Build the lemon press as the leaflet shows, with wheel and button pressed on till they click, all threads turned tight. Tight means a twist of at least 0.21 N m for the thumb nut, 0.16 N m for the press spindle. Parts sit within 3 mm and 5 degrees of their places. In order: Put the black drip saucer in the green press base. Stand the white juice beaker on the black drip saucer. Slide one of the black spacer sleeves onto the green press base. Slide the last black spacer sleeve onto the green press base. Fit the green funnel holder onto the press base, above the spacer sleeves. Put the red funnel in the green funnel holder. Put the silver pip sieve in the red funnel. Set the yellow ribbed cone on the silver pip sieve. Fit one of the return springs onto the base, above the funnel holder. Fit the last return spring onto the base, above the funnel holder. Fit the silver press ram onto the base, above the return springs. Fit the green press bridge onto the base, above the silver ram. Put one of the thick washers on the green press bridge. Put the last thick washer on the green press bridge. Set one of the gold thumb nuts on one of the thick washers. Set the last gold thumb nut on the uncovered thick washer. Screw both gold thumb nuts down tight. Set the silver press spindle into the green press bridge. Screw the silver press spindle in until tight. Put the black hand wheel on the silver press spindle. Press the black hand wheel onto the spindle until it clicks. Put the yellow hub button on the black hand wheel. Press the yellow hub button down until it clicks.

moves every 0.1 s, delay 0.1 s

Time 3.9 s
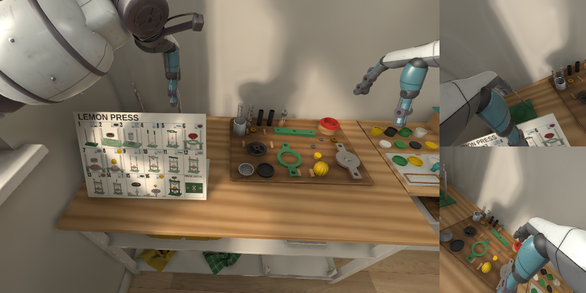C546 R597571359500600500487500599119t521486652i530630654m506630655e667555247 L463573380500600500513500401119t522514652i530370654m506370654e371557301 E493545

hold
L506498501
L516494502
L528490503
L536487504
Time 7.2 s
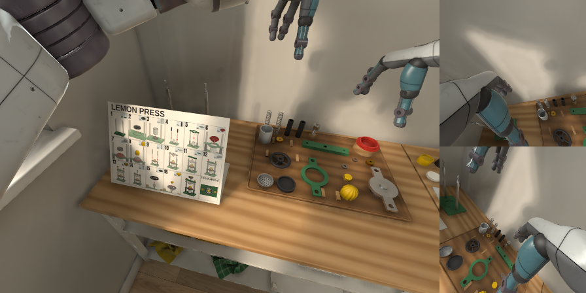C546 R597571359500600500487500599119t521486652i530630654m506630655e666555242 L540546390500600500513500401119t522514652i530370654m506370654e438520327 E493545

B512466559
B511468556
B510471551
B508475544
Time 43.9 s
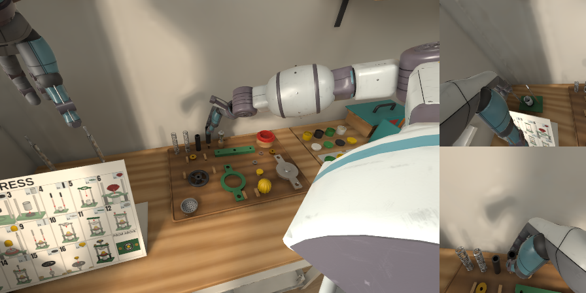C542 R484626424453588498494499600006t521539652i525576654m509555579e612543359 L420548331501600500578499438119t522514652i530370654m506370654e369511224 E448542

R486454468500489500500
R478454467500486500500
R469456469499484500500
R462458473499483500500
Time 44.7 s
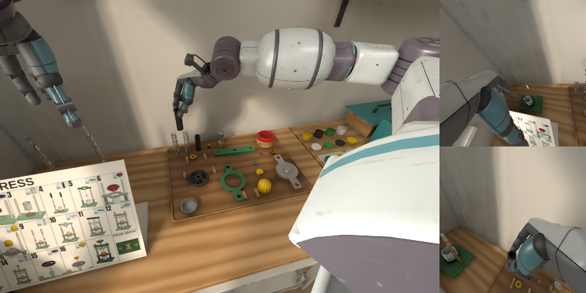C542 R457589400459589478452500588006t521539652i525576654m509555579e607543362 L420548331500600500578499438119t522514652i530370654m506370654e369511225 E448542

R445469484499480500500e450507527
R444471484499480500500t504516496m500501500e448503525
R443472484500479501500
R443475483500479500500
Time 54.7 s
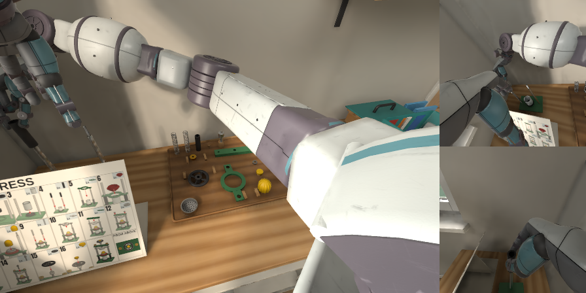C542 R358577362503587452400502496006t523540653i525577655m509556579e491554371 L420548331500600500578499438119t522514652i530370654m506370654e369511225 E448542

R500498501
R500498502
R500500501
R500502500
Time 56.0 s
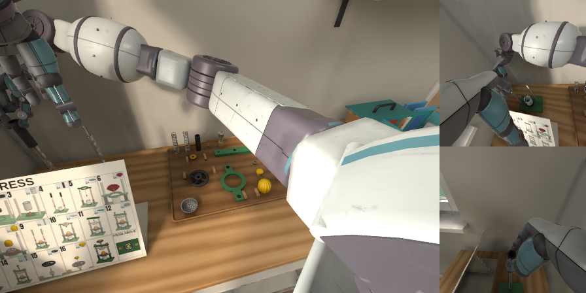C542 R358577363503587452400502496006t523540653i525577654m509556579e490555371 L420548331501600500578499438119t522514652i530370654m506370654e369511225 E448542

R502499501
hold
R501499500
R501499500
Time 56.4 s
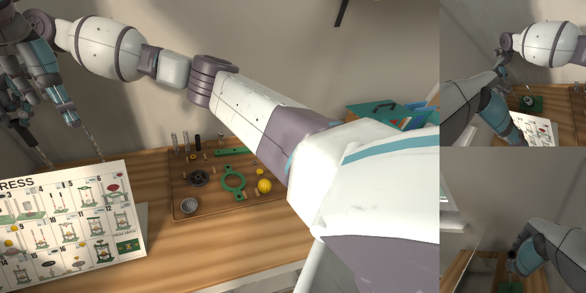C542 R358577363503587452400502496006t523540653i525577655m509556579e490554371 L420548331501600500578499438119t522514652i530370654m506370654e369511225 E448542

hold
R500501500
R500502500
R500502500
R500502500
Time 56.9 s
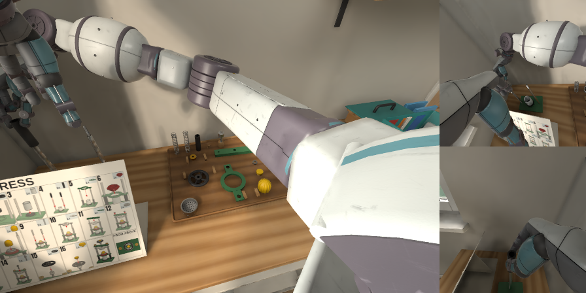C542 R358577363503587452400502496006t523540653i525577654m509556579e491555371 L420548331500600500578499438119t522514652i530370654m506370654e369511225 E448542

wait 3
R500501500
R501500500
hold
R501499500
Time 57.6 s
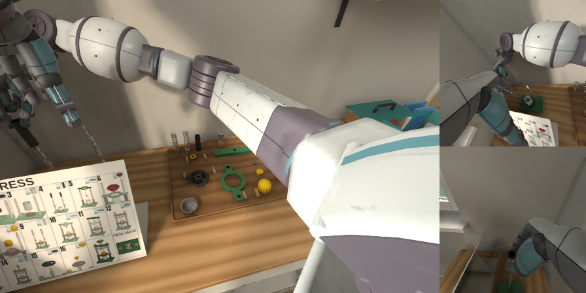C542 R359577363503587452400502496006t523540653i525577654m509556579e491555371 L420548331501600500578499438119t522514652i530370654m506370654e369511225 E448542

R501499499
R501500499
R501501499
R500502499
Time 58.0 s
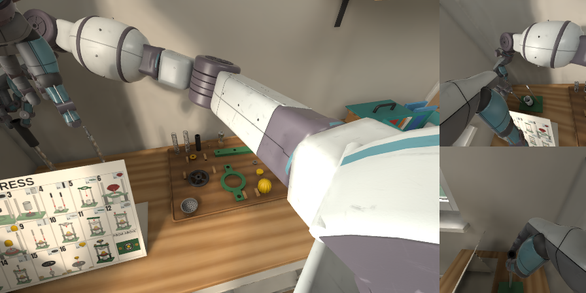C542 R359577363503588452400502496006t522540652i525577655m509556579e491555371 L420548331501600500578499438119t522514652i530370654m506370654e369511225 E448542

R500502500
R500503500
hold
R500501499
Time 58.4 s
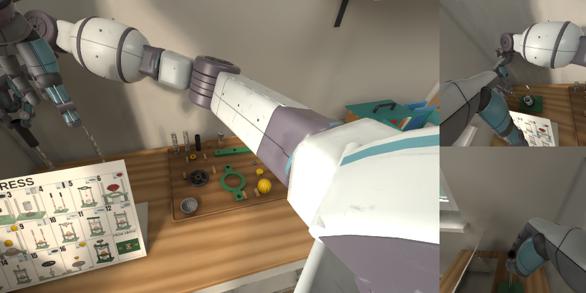C542 R359577363503587452400501496006t522540652i525577654m509556579e491555371 L420548331500600500578499438119t522514652i530370654m506370654e369511225 E448542

R501500499
R500501500
R500502500
hold
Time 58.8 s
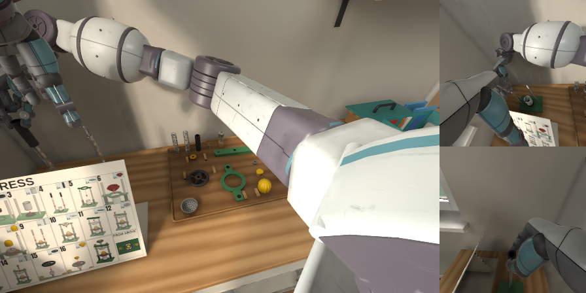C542 R359577362503587452400501496006t522540652i525577654m509556579e492555371 L420548331501600500578499438119t522514652i530370654m506370654e369511225 E448542

R500503500
R500502500
R500501498
R500501499
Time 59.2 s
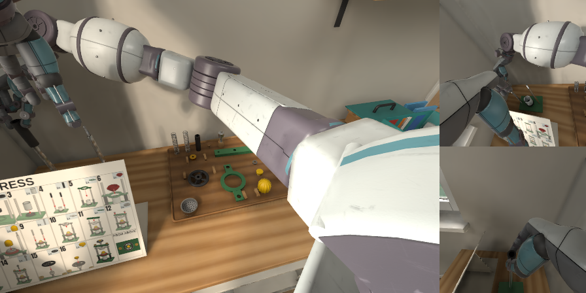C542 R359577362503587452400501496006t522540652i525577654m509556579e491555371 L420548331500600500578499438119t522514652i530370654m506370654e369511225 E448542

hold
hold
hold
R500502500
R499502499
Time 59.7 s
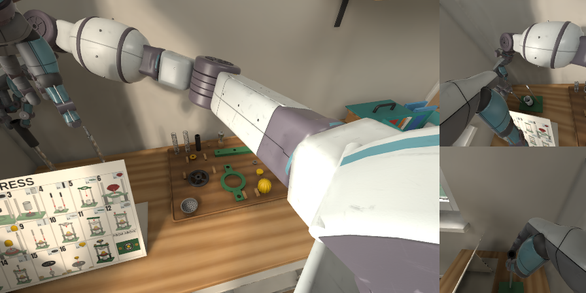C542 R359577362503587452400501496006t522540652i525577654m509556579e491555371 L420548331501600500578499438119t522514652i530370654m506370654e369511225 E448542

R499501498
R499500497
R499500499
R498499500
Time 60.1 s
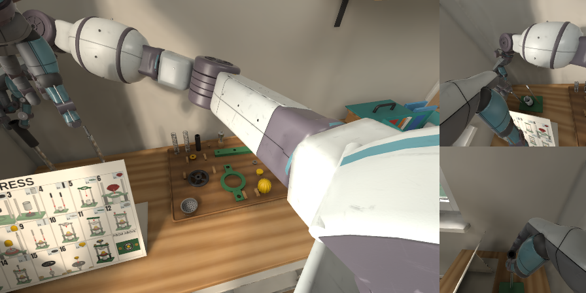C542 R359577361503588452400502496006t522540652i525577655m509556579e491555371 L420548331500600500578499438119t522514652i530370654m506370654e369511225 E448542

hold
R500501499
hold
R500502500
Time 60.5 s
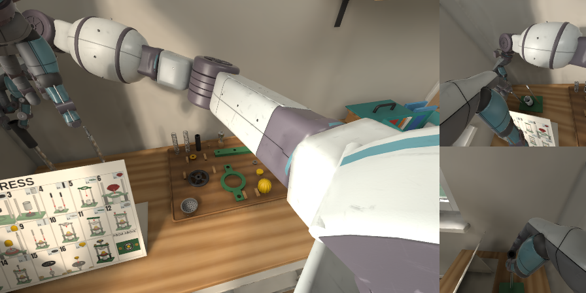C542 R358577361503587452400502496006t522540652i525577654m509556579e491555371 L420548331501600500578499438119t522514652i530370654m506370654e369511225 E448542

R500502501
R501502501
R500502500
R499501500
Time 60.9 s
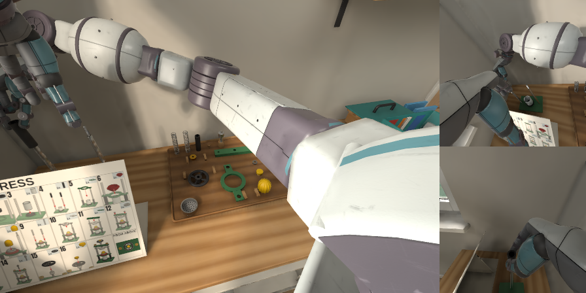C542 R358577362503587452400501496006t522540652i525577654m509556579e491555371 L420548331500600500578499438119t522514652i530370654m506370654e369511225 E448542

R498500501
hold
R498499500
hold
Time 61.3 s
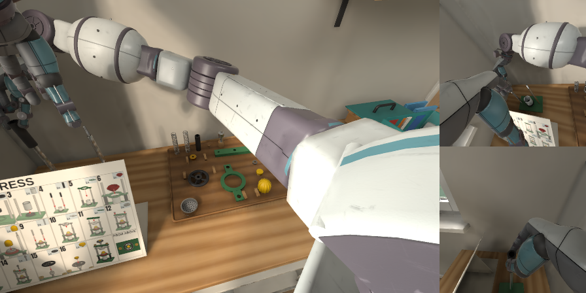C542 R358577362503587452400502496006t522540652i525577654m509556579e490555371 L420548331500600500578499438119t522514652i530370654m506370654e369511225 E448542

R500500500
R500501501
R500502501
R500502500t504515495
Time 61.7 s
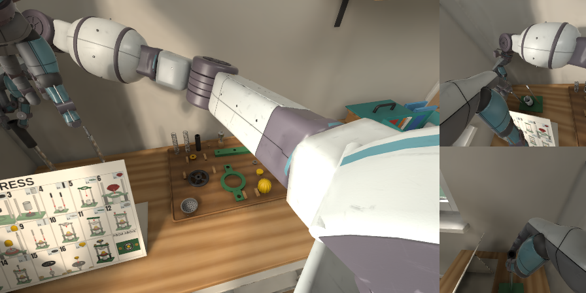C542 R358577362503587452400502496006t522540652i525577654m509556579e490555370 L420548331500600500578499438119t522514652i530370654m506370654e369511225 E448542

R500503500
hold
R500501500
R499500501
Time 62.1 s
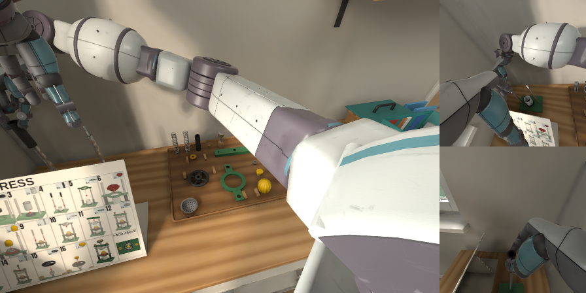C542 R358577362503587452400501496006t523540652i525577654m509556579e490555371 L420548331500600500578499438119t522514652i530370654m506370654e369511225 E448542

R499501502
hold
R500502500
R500503500
hold
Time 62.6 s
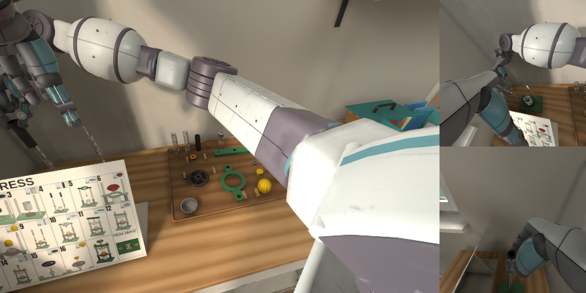C542 R357577362503587452400501496006t524540652i525577654m509556579e490555370 L420548331500600500578499438119t522514652i530370654m506370654e369511225 E448542

R500501501
hold
hold
hold
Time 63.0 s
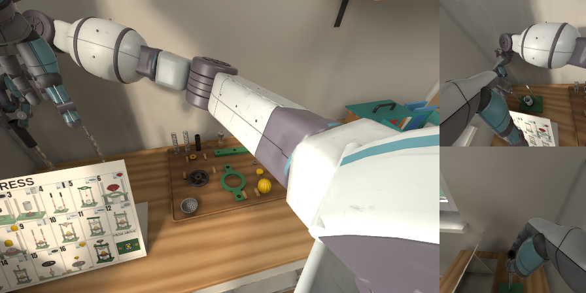C542 R357577362503587452400501496006t524540652i525577654m509556579e490555370 L420548331500600500578499438119t522514652i530370654m506370654e369511225 E448542

R500502499
hold
R500501501t502515496
R500500503
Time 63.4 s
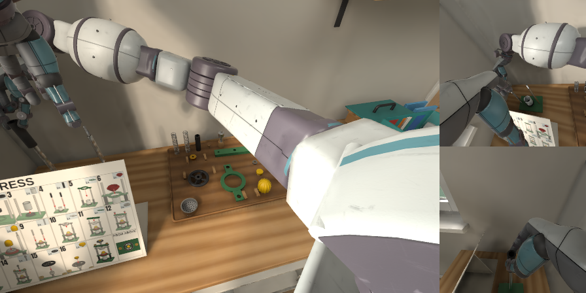C542 R357577362503587452400501496006t524540652i525577654m509556579e490556370 L420548331500600500578499438119t522514652i530370654m506370654e369511225 E448542

hold
R500500501
R501499501
R501499500
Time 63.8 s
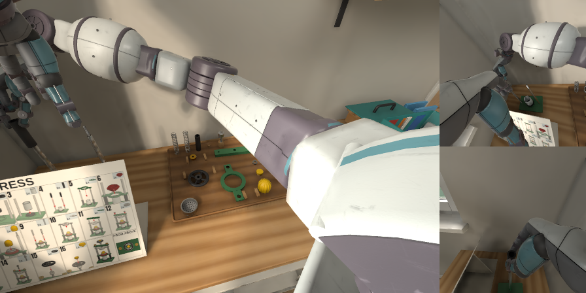C542 R358577363503587452400502496007t523539653i525576654m509556579e490555370 L420548331501600500578499438119t522514652i530370654m506370654e369511225 E448542

R501498500
R502498500
hold
R501501500
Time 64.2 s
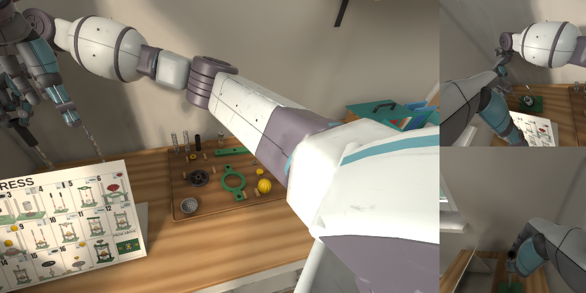C542 R358576363503588452400502496007t523539653i525576654m509556579e490555371 L420548331501600500578499438119t522514652i530370654m506370654e369511225 E448542

R500502500
R500503500
hold
R500502501
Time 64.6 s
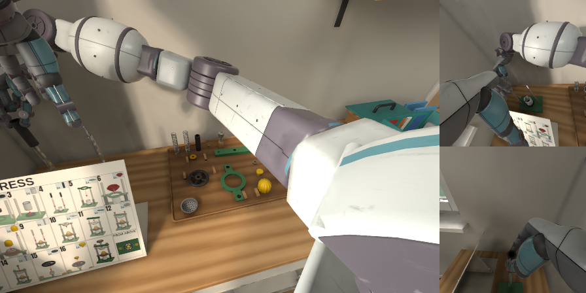C542 R358577363503587452400502496007t523539653i525576654m509556579e490556371 L420548331501600500578499438119t522514652i530370654m506370654e369511225 E448542

hold
R499502500
Rt501516495i502483494
R499501500
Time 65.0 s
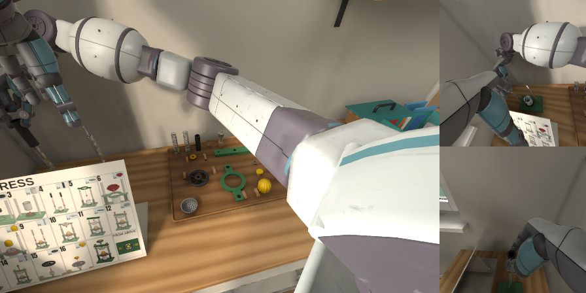C542 R358577363503587452400501496007t523539653i525576654m509556579e490556371 L420548331500600500578500438119t522514652i530370654m506370654e369511225 E448542

R501500501
hold
R502499499
hold
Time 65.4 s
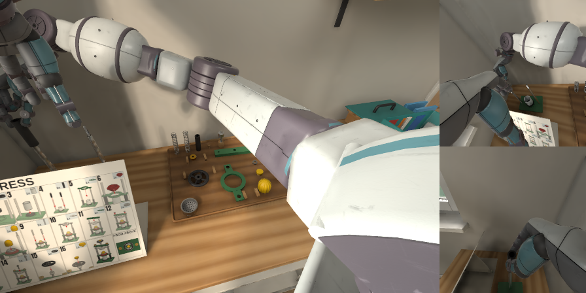C542 R358577363503587452400502496006t522539653i524576654m509556579e490556371 L420548331501600500578499438119t522514652i530370654m506370654e369511225 E448542

R501501500
hold
R500502500
hold
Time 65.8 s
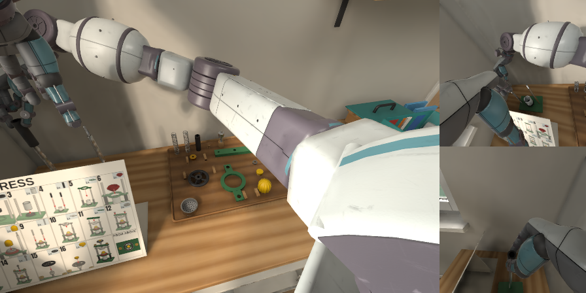C542 R359577363503587452400501496006t522539652i524576654m509556579e491556371 L420548331500600500578499438119t522514652i530370654m506370654e369511225 E448542

R500502501
hold
R501501500
R502500499
R501500500
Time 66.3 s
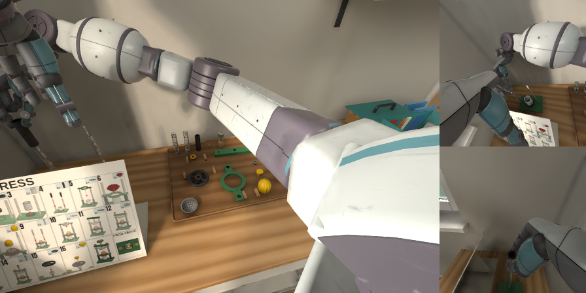C542 R359577363503587452400501496006t522539652i524576654m509556579e491556371 L420548331501600500578499438119t522514652i530370654m506370654e369511225 E448542

R501499499
hold
R500500500
R500501500
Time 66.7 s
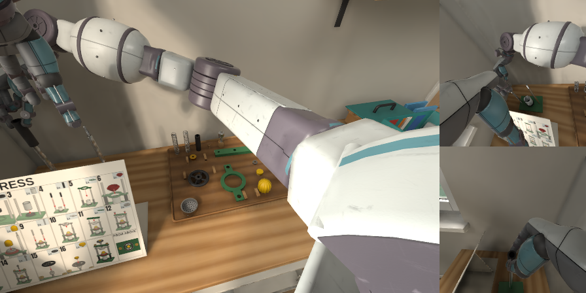C542 R359577363503587452400501496006t521539652i524576654m509556579e492556371 L420548331501600500578499438119t522514652i530370654m506370654e369511225 E448542

R500502500
hold
R500503500
R501503500t504516496i502484495
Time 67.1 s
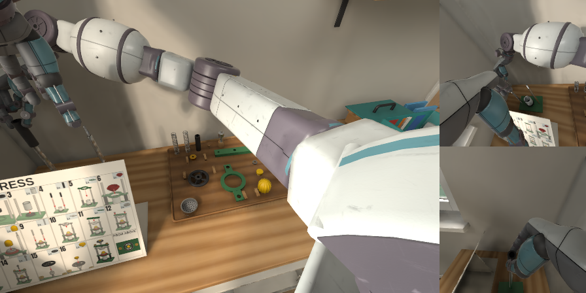C542 R359577363503587452400501496006t521539652i524576654m509556579e491556371 L420548331500600500578499438119t522514652i530370654m506370654e369511225 E448542

R501503500
hold
hold
R500501500
